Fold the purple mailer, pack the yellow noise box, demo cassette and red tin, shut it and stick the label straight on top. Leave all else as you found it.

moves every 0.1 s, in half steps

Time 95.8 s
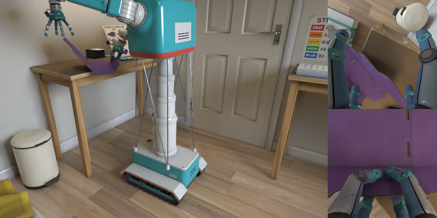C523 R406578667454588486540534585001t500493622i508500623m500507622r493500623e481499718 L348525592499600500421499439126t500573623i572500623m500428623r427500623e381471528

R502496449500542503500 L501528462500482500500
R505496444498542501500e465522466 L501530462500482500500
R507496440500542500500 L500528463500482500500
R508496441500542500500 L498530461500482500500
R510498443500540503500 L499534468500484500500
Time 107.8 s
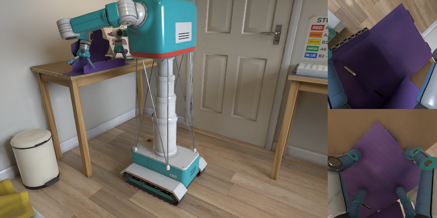C523 R417582676499600498582500442086t500448623i554500623m500548622r447500623e481524711 L369579605482594472452467419126t500605599i604500600m500396600r396500600e379515549

Rm500525497 L497514500496506501500m500498497
Ri499500500m500517497r505500501 L495514504496510501500i503500495
Rm500495501 L494514505497512500500i503500495m500498497r497500495
Rm500484503 L492514503497512500500
Ri499500501m500483503 L494514502497510502500m500497496
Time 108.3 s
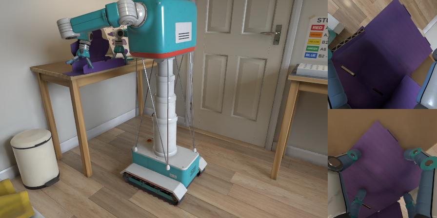C523 R417582676497600498581501442102t500448623i552500623m500564622r448500622e482524712 L367579606481595473446467422126t500605599i605500599m500396600r395500599e379515550

Rm500487502r506500502 L497512500497508502500r497500495
Rm500484502
Rm500482502 Lm500497496
Rm500480501 Li503500495
Rt500495501i504500501m500483502r501500503 Li503500495
R508512501504502495500t500486500i515500500m500491503r491500503 Li504500495
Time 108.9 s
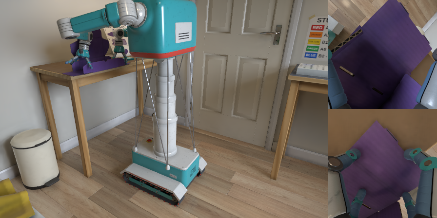C523 R417582676497600498581501441105t500445623i554500624m500564622r447500623e482524712 L367579606480594474445467423126t500605599i605500599m500395600r395500599e379515550

R511500502503508498500t500481500i525500498m500499505r480500501 Lm500497495r496500494
R518486497502516499500t500486500i519500498m500501505r477500499 Li504500494
R526472491500522500500t500492500i508500499m500505503r481500497 L500512497i505500493
R531466484497524502500i499500501m500506500r495500499 L500512497
R532472479495522504500m500506497r502500500 Li504500493
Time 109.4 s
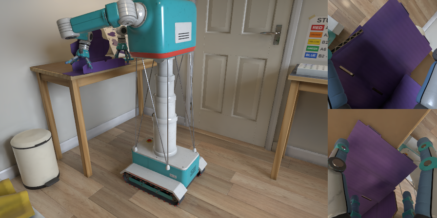C523 R423576674495600496569501428126t500427623i574500623m500568626r424500623e486524715 L367579606480594474444467424126t500605599i605500599m500395599r395500599e379515550

R515482474496520505500m500505497r504500501
R492490469496518505500r502500500 Lm500497495
R473494478497512502500 Li504500493
R465496494498508501500 Li504500493
R463496508 Li504500493
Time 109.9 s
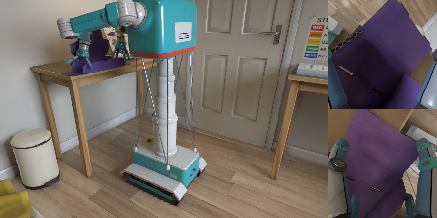C523 R419575669492600494560500420126t500427623i573500623m500572623r427500623e484525713 L367579606480594474444467424126t500605599i605500599m500395599r395500599e379514550

R462498516 Li504500493
R460498520 Li504500493
R463498520 Li504500493
R471498512498496501500 Li504500493m500496495
R480498503498490501500 Li504500493
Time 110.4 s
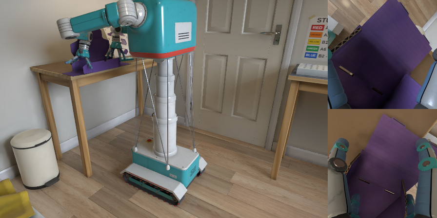C523 R410574673492599493562500421126t500427623i573500623m500574623r427500623e479522710 L367579607480595474444467424126t500605599i605500599m500396600r395500599e379514550

R485500496500482503500 Li504500492r496500493
R486500491498474504500
R487502490497474502500 Lm500496493r496500493
R491502492497480502500m500498501 Lr496500493
R494500495498490501500
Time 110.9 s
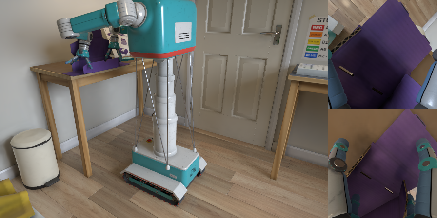C523 R407575671491599490576500435126t500427623i573500623m500574623r427500623e477522708 L366579607480595474444467424126t500605599i605500599m500395599r395500599e379515550

Rm500497501
Lm500496493r496500493
Lr496500493
Li505500492r496500493
Li505500492r496500493
Li505500492r496500493
R498500501 Li505500492r496500493
Li505500492r496500493
Li505500492r495500492
Li505500492r495500492
Li505500492r495500492
R500500497500498500500t500507500i493500500m500499500r507500500 Li505500491r495500492
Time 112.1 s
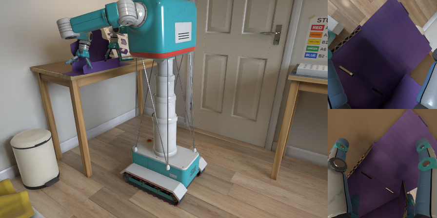C523 R407575671491599490576500435126t500427623i573500623m500573623r427500623e477522708 L366579607480594474444467424126t500605599i605500599m500395599r395500599e379515550

R504500495501498502500t500512500i488500500m500499500r512500500 Li505500491r495500492
R510502493504496505500m500500501r511500499 Li505500491m500495493r495500492
R514504489505496506500t500509499i490500499m500501500r510500499 Li505500491r495500492
R518504487504494509500t500506499i490500499r511500499 Li505500491r495500492
R518504487504494509500t500505500i489500500m500499500r512500500 Li505500491r495500492
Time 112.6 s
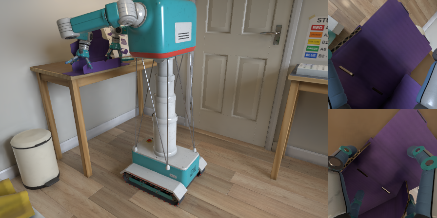C523 R410576669486599492579506438118t500442623i556500623m500573623r444500623e479523710 L366579607480595474444467424126t500605599i605500599m500395599r395500599e379515550

R514502489502494506500t500495500i488500500r513500500 Li505500491m500495492r495500492
R508500494500494503500t500498501i494500500m500492502r506500500 Li505500491m500495492r495500492
R502500499498496504500t500518501i473500496m500465506r527500496 Li505500491m500495492r495500492
R500500500498496504500t500537497i455500484m500440498r544500484 Li505500491r495500492
R500500500498496501500t500542492i452500477m500435489r548500477 Li505500491r495500491
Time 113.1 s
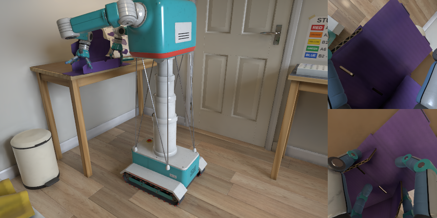C523 R411576668482598491581510442076t500456624i527500620m500545629r474500620e482524712 L367579607480594474444467424126t500605599i605500599m500395599r395500599e379515550

R500500500498496501500t500530491i470500484m500454486r530500484 Li505500491m500495492r495500491
R499500498497496502500t500531484i472500485m500467470r528500485 Li505500491m500495492r495500491
R498500497497496502500t500520491i483500496m500490486r518500496 Li505500491m500495492r495500491
R498500497498496501500t500487509i517500514m500522505r483500514 Li505500491m500495492r495500491
R498500497500496503500t500473510i530500510m500525507r469500510 Li505500491m500495492r495500491
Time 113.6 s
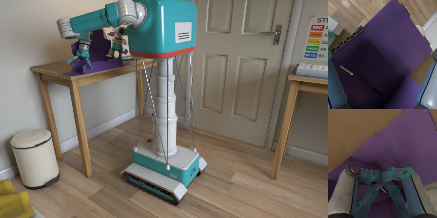C523 R411577667481597489583510445008t500490616i506500617m500511617r496500616e483525712 L367579606480594474443467424126t500605599i605500599m500395599r395500599e379514550

R498502497500496503500t500466507i536500507m500532507r462500507 Li505500490m500495492r495500491
Rt500472501i527500502m500522502r471500502 Li505500490m500495492r495500491
Rt500480499r484500500 Li505500490m500495492r495500491
Rt500488498 L500498500500500500500i505500490m500495492r495500491
R500498500t500502500 Li505500490m500495492r495500491
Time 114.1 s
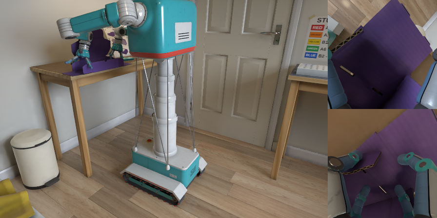C523 R411577667480597488584511446079t500449623i541500623m500542623r458500623e483525712 L367579607481595474443468424126t500605599i605500599m500395599r395500599e379514549

Rt500508501 Li505500490m500496494r495500491
Li505500490m500499498r495500491
Rt500506500 Li505500490m500499499r495500490
Rt500504500 Li505500490r495500491
Li505500490m500499499r495500490
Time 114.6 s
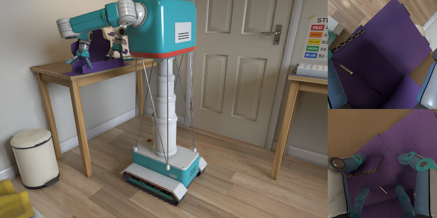C523 R411577667480597488584511446072t500457623i542500623m500542623r458500623e483525712 L366579607481595474443468424126t500605599i605500599m500396600r395500599e379514550

Rt500503500 Li505500490r495500490
R500498497 L500504497i505500490r495500490
R500498493498494501500 L501510494497500502500i505500490m500498497r495500490
R496498488500490503500t500501500 L501516492495498504500i505500490r495500490
R491500484500486503500 Li505500490m500498497r495500490
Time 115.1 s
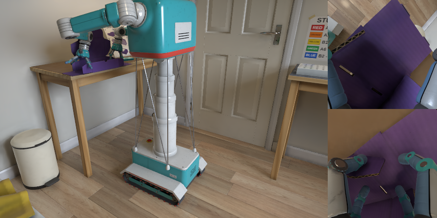C523 R411577666479597487585512449070t500459623i542500623m500542623r458500623e483525712 L366579607480594474444467424126t500605599i605500599m500395599r395500599e379514550

R486500481501486502500t500499500 L502516493i505500490r495500490
R482498476501488502500 Li505500490r495500490
R477498470501490502500 L502514493i505500490r495500490
R473498468501498502500 Li505500490r495500490
R473496468502508499500t500498500 Li505500491r495500490
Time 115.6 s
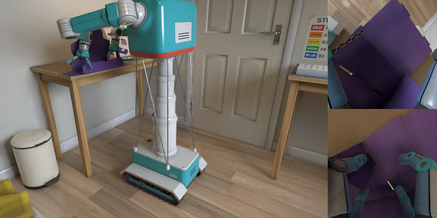C523 R406578660479597486589513456070t500459623i542500623m500542623r458500623e477525707 L366579606480594474444467424126t500605599i605500599m500395599r395500599e379515550

R473496468499518496500 L502514493497502502500i505500491r495500490
R473496470498524494500t500497500 Li505500491r495500490
R479498476499522496500 Li505500491r495500490
R485498484499516498500 Li505500491r495500490
R494498492499508498500 L504514495i505500491r495500490
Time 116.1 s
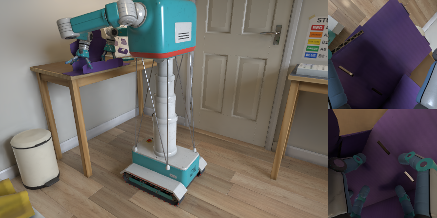C523 R400577653480597489580509441072t500457623i542500623m500542623r458500623e471525699 L366579606480594474445467423126t500605599i605500599m500395599r395500599e379515550

Li505500491r495500490
Li505500491r495500490
Li505500491r495500490
R501496502 Li505500491r495500490
R508486507 Li505500491r495500490
R516474515t500500499 Li505500491r495500490
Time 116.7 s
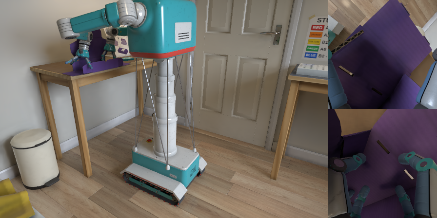C523 R401576653481597488580509441072t500457623i542500623m500542623r458500623e471524699 L366579607480594474445467423126t500605599i605500599m500395599r395500599e379515550

R527456520500502500500 Li505500491r495500490
R534444519 Li505500491r495500490
R540446517502500499500 Li505500491r495500490
R546458515t500500501 Li505500491r495500490
R551480512503500498500 Li505500491r495500490
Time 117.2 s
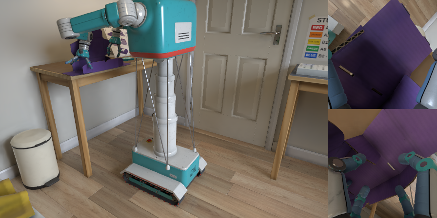C523 R412564659481598490580509440072t500457623i542500623m500542623r458500623e477520709 L366579607480594474444467424126t500605599i605500599m500395599r395500599e379515550

R550504507504500495500 Li505500491r495500490
R535530504 Li504500491r495500490
R515546504 Li504500491r495500490
R502552503 Li504500491r495500490
R495546504 Li504500491r495500490
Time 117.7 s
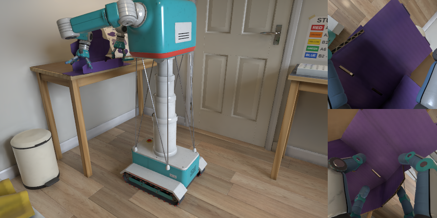C523 R418574660483598491580508440072t500457623i542500623m500542623r458500623e482524712 L366579607480594474444467424126t500605599i605500599m500395599r395500599e379515550

R484528509498500501500 Li504500491r495500490
R475512514 Li504500492r495500491
R468502511496500505500 Li504500492r495500491
R465500504495500506500 Li504500492r495500491
R466500495495500504500 Li504500492r495500491
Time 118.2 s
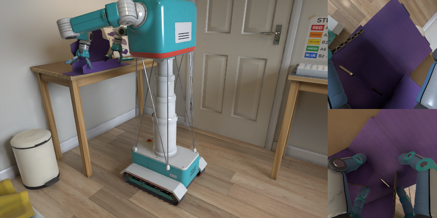C523 R410577662480597488579509440074t500457623i542500623m500544623r458500623e481526710 L366579607480594474444467424126t500605599i605500599m500395599r395500599e379515550

R468500487497500502500 Li504500492r495500491
R470500480m500498500 Li504500492r495500491
R472500473 Li504500492r495500491
R474500469 Li504500492r495500491
R476498468502500499500m500498500 Li504500492r495500491
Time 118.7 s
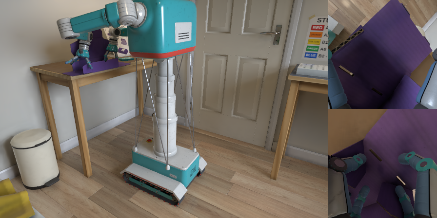C523 R403577656480597487580509440072t500458623i542500623m500542623r458500623e475526704 L366579607480594474444467424126t500605599i605500599m500395599r395500599e379515550

R476498468m500498500 Li504500492r495500491
R481498472503500498500 Li504500492r495500491
R488498481 Li504500492r495500491
R494498492m500501500 Li504500492r495500491
R498498497 Li504500492r495500491
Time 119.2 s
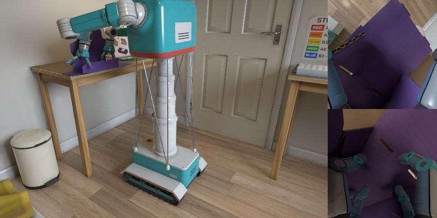C523 R400577651481597488580509440070t500458623i542500623m500541623r458500623e470525698 L366579607480594474444467424126t500605599i605500599m500395599r395500599e379515550

Li504500492r495500491
Rm500502500 Li504500492r495500491
Li504500492r495500491
R501498502t500495500i505500500m500507500r495500500 Li504500492r495500491
R509498508t500484499i513500500m500517499r487500500 Li504500492r495500491
R518498517t500474498i521500500m500528498r479500500 Li504500492r495500491
R526496525501502502500t500465495i526500500m500537495r475500500 Li504500492r495500491
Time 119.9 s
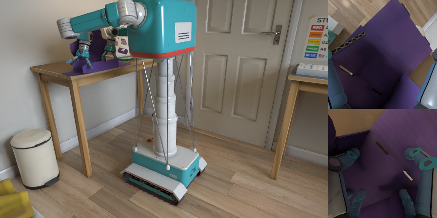C523 R402577653481597488580509440103t500442623i558500624m500559624r442500624e471525700 L367579607480594474444467424126t500605599i605500599m500395599r395500599e379515550

R535494534t500471494m500533492r481500499 Li504500492r495500491
R540486540t500479494m500527489 Li504500492m500498497r496500491
R546476541497502500500m500527487r497500500 Li504500492r496500491
R556460535493508500500t500488495m500526486 Li504500492r496500491
R568454527490518500500t500503502m500497501 Li504500492r496500491
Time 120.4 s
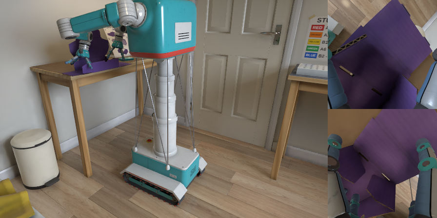C523 R415570663478597487576509436126t500419619i573500623m500589614r427500623e482524712 L367579606480594474444467424126t500605599i605500599m500395599r395500599e379514550

R582474513488536501500t500507504m500487507 Li504500492r496500491
R596498501485554504500t500507504m500485508 Li504500492r496500491
R604512495484566505500m500492503 Li504500492r496500491
R604516495485568506500m500498500 Li504500492r496500491
R602524496483562508500m500501498 Li504500492r496500491
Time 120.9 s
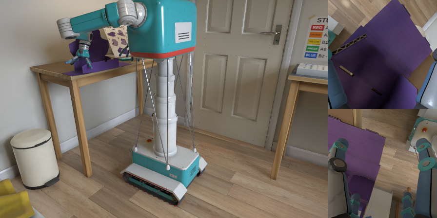C523 R441571664468594488533500406126t500427623i573500623m500569626r427500623e504532721 L367579606480594474444467424126t500605599i605500599m500395599r395500599e379515550

R594534502486552511500m500503498 Li504500492r496500491
R578554511493532518500m500504497 Li504500492r496500491
R566572518500514520500m500504497 Li504500492r496500491
R546576518505504516500m500504497 Li504500492r496500491
R529574516504500512500m500504497 Li504500492r496500491
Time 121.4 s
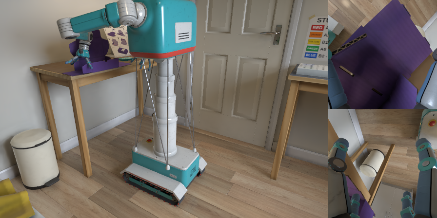C523 R458587668452588493513499401126t500427623i573500623m500568626r427500623e534543721 L367579606480594474444467424126t500605599i605500599m500395599r395500599e379515550

R510568513502500506500m500504497 Li504500493r496500492
R494558512m500504497 Li504500493r496500492
R470534517m500504497e485506496 Li504500493r496500492
R457510522m500504497e469494508 Li504500493r496500492
R458480521497498500500m500504497 Li504500493r496500492
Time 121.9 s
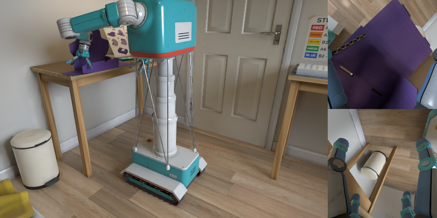C523 R453597672451587493513499401126t500427623i573500623m500568626r427500623e537545719 L367579606480594474444467424126t500605599i605500599m500395599r395500599e379514550

R468456514494498499500m500504497 Li503500493r496500492
R478436504490498497500m500504497 Li503500493r496500492
R484426492486498495500m500505497 Li503500493r496500492
R485424484485496496500m500505497r498500499e468464521 Li503500493r496500492
R479428476485496496500m500505497e460468517 Li503500493r496500492
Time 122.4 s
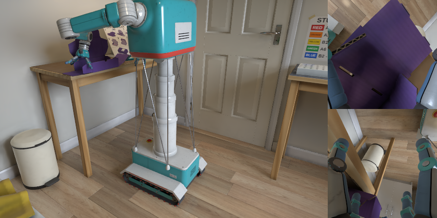C523 R447580671453587483516489402126t500427623i573500623m500568626r429500624e530537724 L367579606481595474445468423126t500605599i605500599m500395599r395500599e379515549

R473432468485496494500m500504497 Li503500493r496500492
R469436458485496494500m500504497 Li503500493r496500492
R465446454487496492500m500504497r497500498 Li503500493r496500492
R461454452487496492500m500504497r496500498 Li503500493r496500492
R466468458488496491500m500505497 Li503500493r496500492
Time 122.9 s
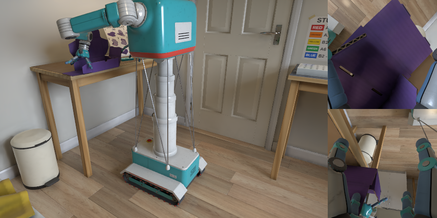C523 R439566659461587470518475405126t500427623i573500623m500568626r429500623e514534724 L367579606481595474444468424126t500605599i605500599m500395599r395500599e379515549

R478482474490496490500m500505497r495500498 Li503500493r496500492
R505502516494498489500m500505497 Li503500493r496500492
R525520556497498490500m500504497 Li503500493r496500492
R523538580500498487500m500504497 Li503500493r496500492
R505542586502498486500m500504497 Li503500493r496500492
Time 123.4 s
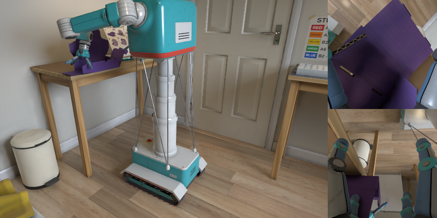C523 R441571670471590466517470406126t500427623i573500623m500568626r425500622e516532725 L367579606480594474444467424126t500605599i605500599m500395599r395500599e379515549

R473532583500498490500m500504497r499500500 Li503500493r496500492
R447518572501498494500m500504497r501500501 Li503500493m500499498r496500492
R435498554m500504497r502500501 Li503500493r496500492
R439480528m500505497 Li503500493r496500492
R452462496m500505497 Li503500493r496500492
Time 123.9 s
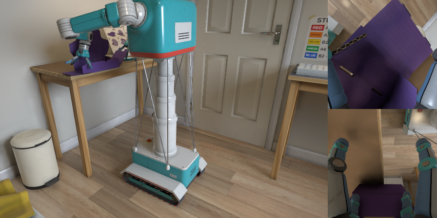C523 R427572684475591466517470406126t500427623i573500623m500568626r427500623e510529725 L367579606480594474444467424126t500605599i605500599m500395599r395500599e379514549

R462454469m500505497r501500500 Li503500493r496500492
R462456453m500504497 Li503500493r496500492
R460462450m500504497 Li503500493r496500492
R458470447m500504497 Li503500493r496500492
R458478447m500504497 Li503500493r496500492
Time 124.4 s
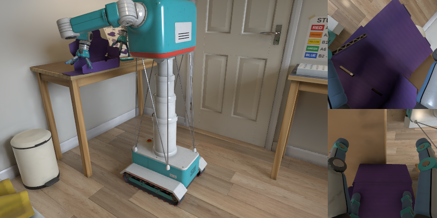C523 R417562671475591467517470406126t500427623i573500623m500568626r429500624e496526721 L367579606481595474444467424126t500605599i605500599m500395599r395500599e379514549

R464488455m500505497r498500500 Li503500493r496500492
R475494466m500505497r497500500 Li503500493r496500492
R487496482m500505497r496500499 Li503500494r496500493
Rm500504497 Li503500494r496500493
Rm500504497r496500498 Li503500494r496500493
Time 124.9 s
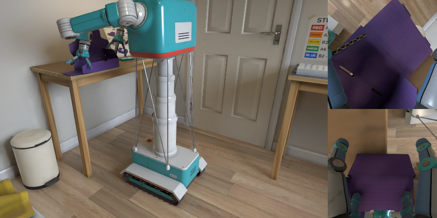C523 R412561665475591467517470406126t500427623i573500623m500568626r429500624e489525716 L367579606481595474444468424126t500605599i605500599m500395599r395500599e379515549

Rm500504497 Li503500494m500499499r496500493
Rm500504497r496500498 Lt500497504i502500498m500503504r498500497
R499500498500500500500m500504497 L502514496i496500505m500504505r504500505
Rm500505497r497500498 L502514496i496500505m500504505r505500506
Rm500505497 L505512496497500502500i496500504
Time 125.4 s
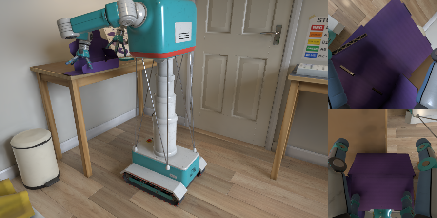C523 R412561665474591467517470406126t500427623i573500623m500568626r427500623e489525716 L367579607481595474444468424126t500602603i603500601m500396600r397500602e379515549

Rm500505497 L506512498
Rm500505497 L507512500
R500498500m500505496 L507512500496500501500i499500501
Rm500506495 Li504500496m500502502r500500501
Rm500506494r499500500
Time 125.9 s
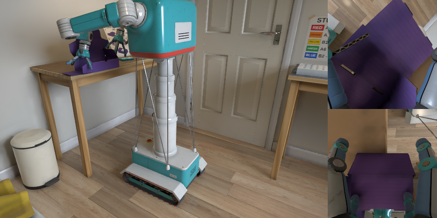C523 R412561665474591466517470406126t500427623i573500623m500570624r425500622e489525716 L367579607481595475444468423126t500602603i601500604m500397602r397500602e379515549

Rm500506494r501500501 Li504500496m500502502
Rm500502499r502500501
Rm500500502r502500501 Lr501500501
Rr502500501 L506512498t500497502m500506505r498500498
Rr502500501 L507510500492500503500t500488509m500513510
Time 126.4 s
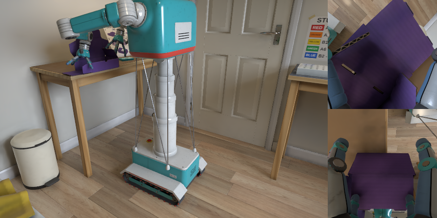C523 R412561665474591467517470406126t500427623i573500623m500574622r426500623e489525716 L368579607482595475444469423126t500600605i604500601m500399604r397500601e379515549

Rm500498501r503500501 L508506501489500506500t500488509m500513510
L506504501487500510500t500495504i499500501m500507506r501500501
Rm500498501 L506502501486500511500t500503498i494500506r506500506
Rr502500501 L507502502483500510500m500504504
L508500504483500510500t500502499i495500505r505500505
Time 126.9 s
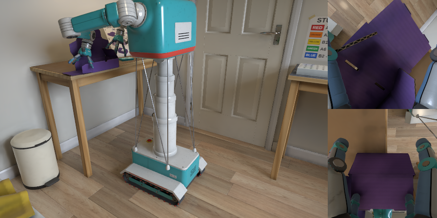C523 R412561665474591466517470406126t500427623i573500623m500573623r428500623e489525716 L369577609477592469446462425126t500595609i598500607m500402607r402500607e379514553

Rm500498500 L510500507484502512500m500505505
L512500509484502512500
L513502510483502510500
Rm500501500 L512504509484502509500t500500499r499500499
L513504510484502509500i501500499
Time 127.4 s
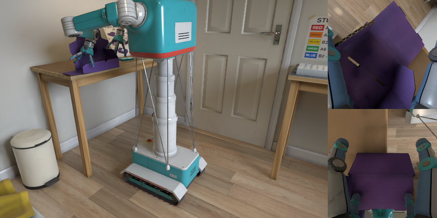C523 R412561665474591467517470406126t500427623i573500623m500572623r428500624e489525717 L370574611472589463449454428126t500594609i595500610m500406610r406500611e380513559

Rr501500500 L512506509484502509500m500502501e510496537
Rr499500500 L510508507e507488530
L508510504490502507500e506490525
hold
hold
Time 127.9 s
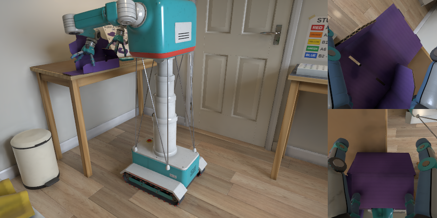C523 R412561665474591467517470406126t500427623i573500623m500572623r429500624e489525717 L371573612471587460450451429126t500594608i595500610m500407611r407500611e381510563

Rr498500499
hold
hold
Rr497500499
hold
Rr497500498
Rr497500498
hold
hold
Rr497500499
Rr497500499
hold
Rr497500499
Rr497500499
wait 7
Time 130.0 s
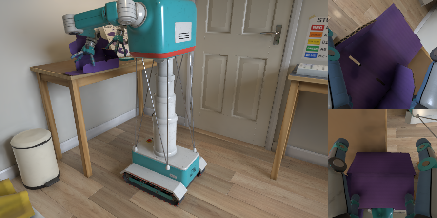C523 R412561665474591467517470406126t500427623i573500623m500572623r427500623e489525716 L371573612471587460450451429126t500594608i595500610m500407611r407500611e381510563

hold
hold
hold
hold
hold
Rr498500499
hold
hold
hold
hold
hold
hold
Rr499500500
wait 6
Rr499500499
hold
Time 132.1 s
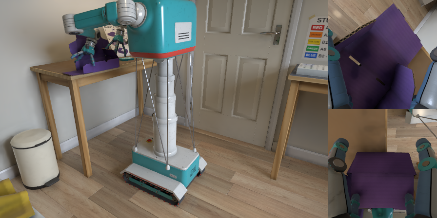C523 R412561665474591467517470406126t500427623i573500623m500572623r427500623e489525716 L371573612471587460450451429126t500594608i595500610m500407611r407500611e381510563

hold
hold
hold
hold
hold
Rr499500500
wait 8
Rr499500500
Rr499500500
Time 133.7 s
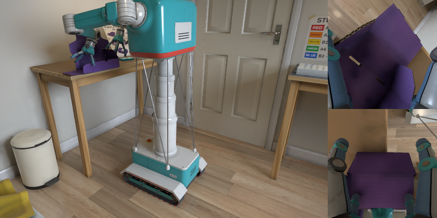C523 R412561665474591467517470406126t500427623i573500623m500572623r427500623e489525716 L371573612471587460450451429126t500594608i595500610m500407611r407500611e381510563

Rr499500500
Rr500500499
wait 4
Rr500500501
hold
hold
hold
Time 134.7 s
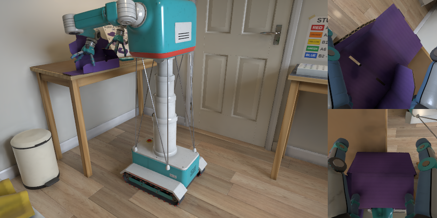C523 R412561665474591467517470406126t500427623i573500623m500572623r427500623e489525717 L371573612471587460450451429126t500594608i595500609m500407611r407500611e381510563

hold
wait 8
Rr500500499
hold
hold
hold
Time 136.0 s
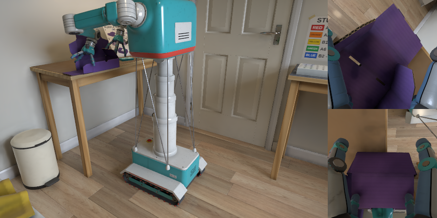C523 R412561665474591467517470406126t500427623i573500623m500572623r427500622e489525716 L371573612471587460450451429126t500594608i595500609m500407611r407500611e381510563

hold
hold
hold
Rr500500501
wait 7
L504514499
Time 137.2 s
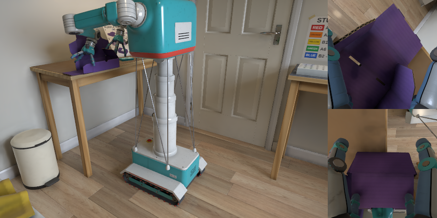C523 R412561665474591467517470406126t500427623i573500623m500572623r427500623e489525716 L371573612471587460450451429126t500594608i595500609m500407611r407500611e381510563

L502516496495502504500
Rr501500500 L501518492497500502500r497500497
L502520489498498501500
L500522487500498500500
Rr501500500 L499524486500498497500t500499501m500502502
